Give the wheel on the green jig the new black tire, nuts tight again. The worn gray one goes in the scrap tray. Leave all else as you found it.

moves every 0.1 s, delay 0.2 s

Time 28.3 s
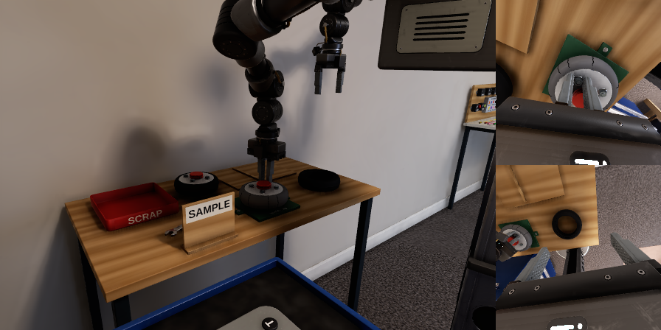C518 R572523536500600500576500564110e622430560 L515587482500600500580500440018e495482437

L498500500500438500500e499517491
L499500500500437500500
L499501500500462500510
L500501500500506500506
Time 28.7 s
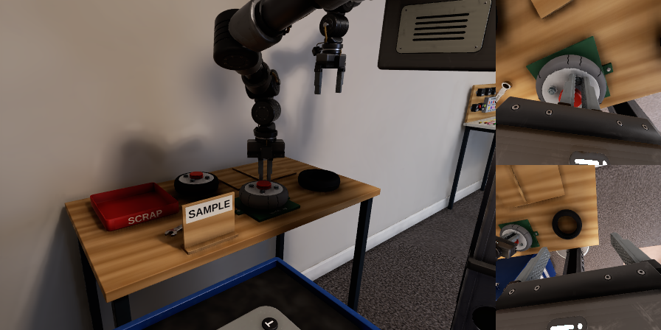C518 R572523536500600500576500564110e622430560 L514587482500600500599500512013e494488434

L501501500500544500500e501486508
L501500500500559500500
L501499500500562500500
L502499499500563500500
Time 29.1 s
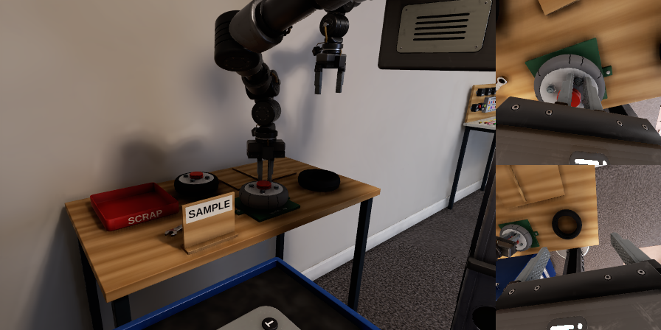C518 R572523536500600500576500564110e622430560 L514588482500600500600500500019e494488434

L501499499500538500491
L500500499500493500500e500500500
L499500501500456500500
L499500500500441500500
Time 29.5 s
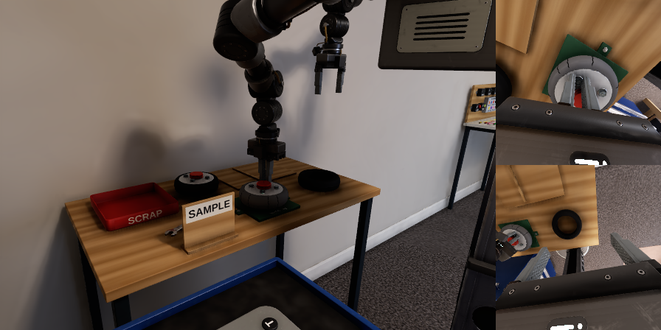C518 R572523536500600500576500564110e622430560 L515588482500600500580500440013e495482437

L498500500500439500500
L498500500500438500500e499516491
L499500500500462500506
L500500500500506500500
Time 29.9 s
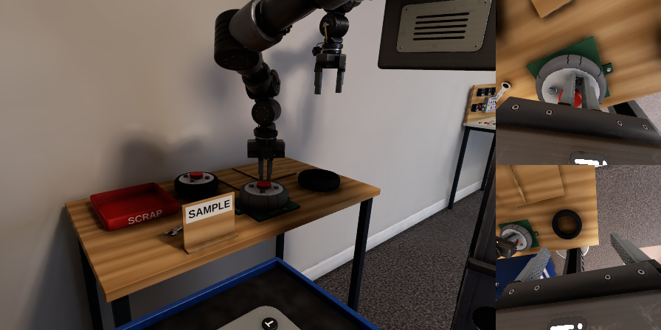C518 R572523536500600500576500564110e622429560 L514587482500600500599500512013e495488434

L501500500500544500500
L501500500500560500500
L502500499500562500500e501482510
L502499500501561500500
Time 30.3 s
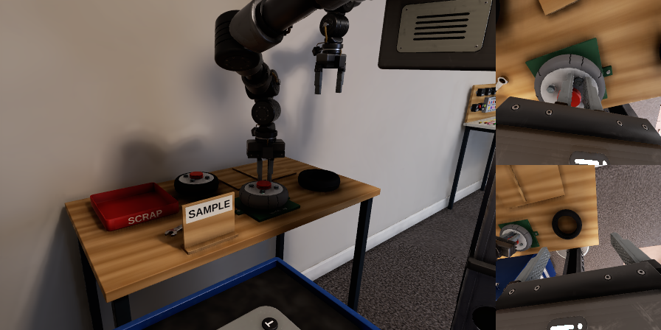C518 R572523536500600500576500564110e622429560 L514588482500600500600500499019e495488434

L501499499501537500491
L500500499500494500500
L499500500500456500500
L498501500500440500500e499515492
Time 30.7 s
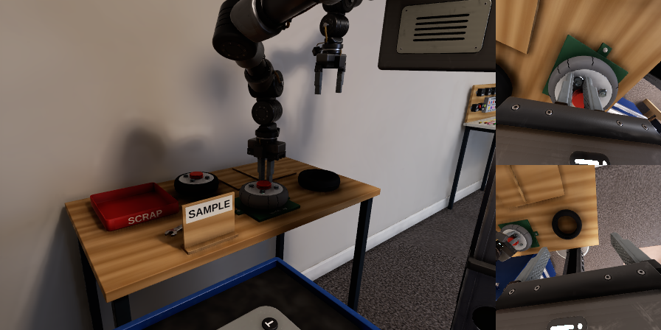C518 R572523536500600500576500564110e622430560 L515587482500600500580500440018e495482437

L498501500500437500500
L498501500500438500500
L499501500500463500510
L500501500500506500506
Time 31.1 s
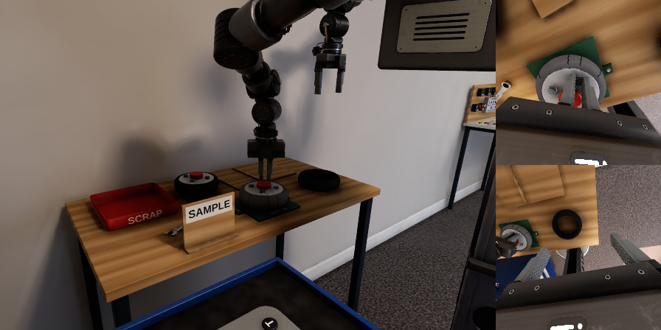C518 R572523536500600500576500564110e622430560 L515587483500600500600500502013e494487434

L501501500500544500500e500487507
L501500500500560500500
L502499499500562500500
L502499499500562500500
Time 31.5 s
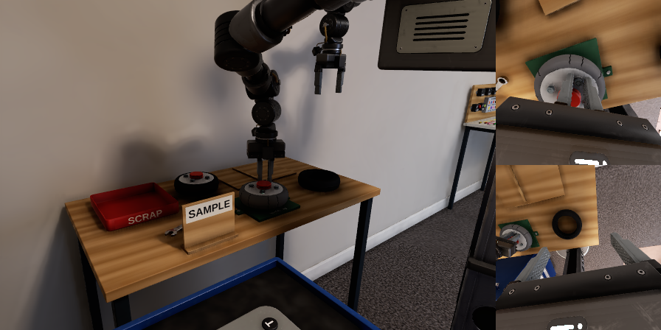C518 R572523536500600500576500564110e622430560 L514588483500600500600500499019e495488434

L501499499500537500491
L499500500500494500500e501500501
L499500500500456500500
L498500500500440500500
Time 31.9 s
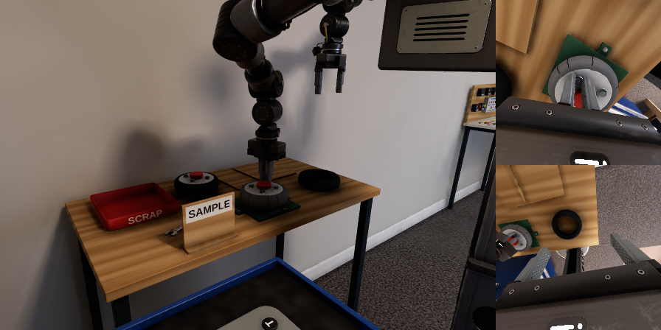C518 R572523536500600500576500564110e622430560 L515588482500600500580500440013e495483437

L498500500500437500500
L498500500500437500500e500516492
L499500500500450500500
L499500500500473500500
